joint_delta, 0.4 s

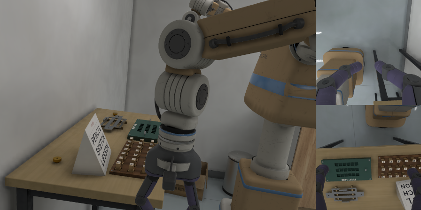R joints 119 29 -101 111 -84 25 82, 354 -205 307, 0 0 -100, 0 100 0, 126, tips 0 -74 146, 0 74 147. L joints 112 74 -130 99 -70 3 -63, 309 516 135, 0 0 -100, 100 7 0, 19, tips 0 18 146, 0 -18 146. Torso joints 635. Base. Camera 285 926 443, 14 -96 -23, -98 -17 11

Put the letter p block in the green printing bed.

R500499500500500500501500 L500500500499500500499501t500500500i500500501 B528401501
